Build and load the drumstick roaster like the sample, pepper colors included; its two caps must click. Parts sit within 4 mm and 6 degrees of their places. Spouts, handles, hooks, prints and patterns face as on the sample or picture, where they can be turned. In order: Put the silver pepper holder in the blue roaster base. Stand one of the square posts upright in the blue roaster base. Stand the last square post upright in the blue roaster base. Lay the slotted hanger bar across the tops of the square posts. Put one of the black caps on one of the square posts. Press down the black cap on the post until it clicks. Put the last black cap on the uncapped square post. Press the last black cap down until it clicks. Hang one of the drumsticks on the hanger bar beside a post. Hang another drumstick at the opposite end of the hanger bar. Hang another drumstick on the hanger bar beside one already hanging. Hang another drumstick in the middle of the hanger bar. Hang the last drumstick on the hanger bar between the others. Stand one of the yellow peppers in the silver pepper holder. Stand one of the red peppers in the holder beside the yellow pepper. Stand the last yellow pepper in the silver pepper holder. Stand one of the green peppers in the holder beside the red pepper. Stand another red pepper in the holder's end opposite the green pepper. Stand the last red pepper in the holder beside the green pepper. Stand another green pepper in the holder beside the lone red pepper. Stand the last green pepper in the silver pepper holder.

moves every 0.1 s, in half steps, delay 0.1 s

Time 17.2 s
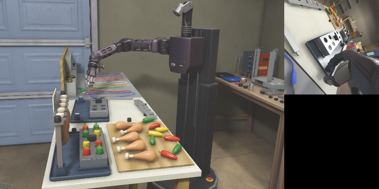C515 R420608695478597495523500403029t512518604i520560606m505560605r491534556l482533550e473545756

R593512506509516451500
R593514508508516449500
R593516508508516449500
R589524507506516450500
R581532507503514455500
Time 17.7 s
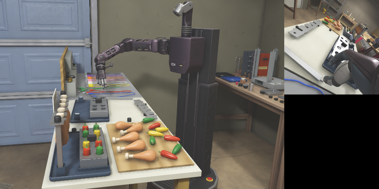C515 R446613697524597502508500400029t512518604i520560606m505560605r491534556l482533550e476546760

R556538505502510469500
R529536502501506484500
R510524500
hold
hold
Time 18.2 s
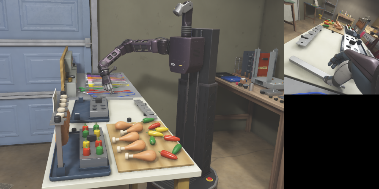C515 R452619698534594502504500400029t512518604i520560606m505560605r491534556l482533550e476548760

hold
R502510498
R501526496500498502500
R501538496
R501540496t500505500i500494500m500495500
R502534498e488506482
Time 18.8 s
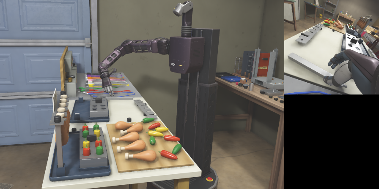C515 R452624697534594502505500400029t512518604i520560606m505560605r491534556l482533550e474550757

R502524498t500505500i500494500
Rt500504500i499494500m500495500
R502504500t500504500i499494500m500495500
Rt500499500i500494500
Ri500499499m500495500
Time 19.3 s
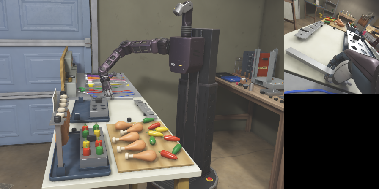C515 R452629697534594502505500400015t513524605i520551606m505552605r491534556l482533550e473550755

Rm500495500
Rm500495500
Rt500506499i499496499m500499499r500500499
R502496500t501514497i499493499m500497498r500500498l501500498
R502478500t502520494i499490497m499494496r500500497
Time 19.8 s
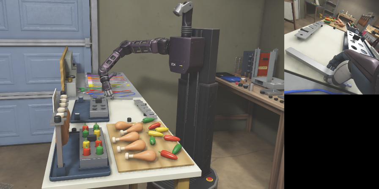C515 R452629697534594502505500400015t513522605i520549605m505549605r491534556l482533550e473550755

R499456496498500502500t502519494m499492496
R492428491499498515500t502519494i498489496m499491496r500500498l501500498
R483410487500498529500r500500498
R474408481498498543500r500500498l500500498
R469420476496496554500r500500498l500500498
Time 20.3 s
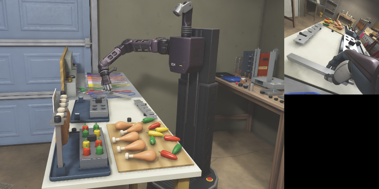C515 R448612695517599501506500400012t513524605i520548605m505548605r491534552l483533547e478546763

R462432471495496560500
R457438470494496560500r500500498l500500498
R455446468494496560500
R451450467494496560500m500493497r500501498l500501498
R448452465494496560500
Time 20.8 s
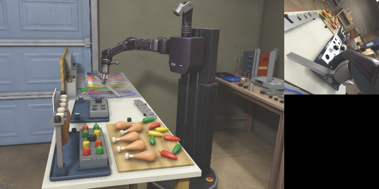C515 R437599689471596497509500400012t513524605i520548605m505548605r492534550l482533544e481544767

R448456465494496560500
R446458464494496560500
R444460464494496562500r500501499l500501499
R444462464494496562500
R444464464494496560500
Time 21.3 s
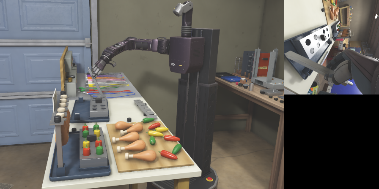C515 R421587680428568491512500401012t513524605i520548605m505549605r492535548l482535543e479544764

R439470461492496554500
R439480461493496548500
R453504470494496534500
R474522483498498519500
R491522494
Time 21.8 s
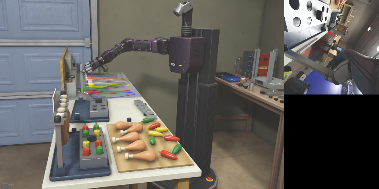C515 R407583672408536485516500401012t513524605i520548605m505549605r492535548l482535542e474548757

hold
hold
hold
hold
hold
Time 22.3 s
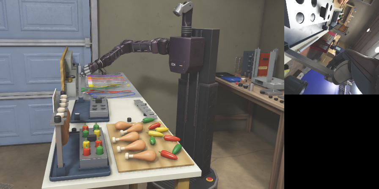C515 R406585671407534485516500401012t513524605i520548605m505549605r492535548l482535542e474548756

R500498502
R502496502
hold
hold
hold
